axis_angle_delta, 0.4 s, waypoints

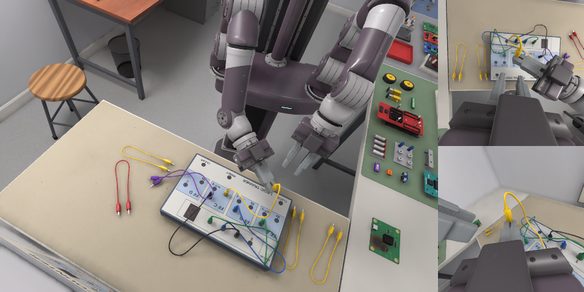R 538 17 219, 69 66 -29, 65 -75 -15, 2. L 490 55 272, 38 -21 -90, -39 -92 4, 26. Base. Camera 844 -139 806, -56 -1 -83, -20 97 12

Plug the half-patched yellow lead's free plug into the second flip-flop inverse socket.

right position: 0.4 0.8 -0.4; rotation: -0.60 -0.43 0.68 1.5; gripper: 0.0
left position: 0.0 0.0 0.0
base: 0.0 0.0 0.0
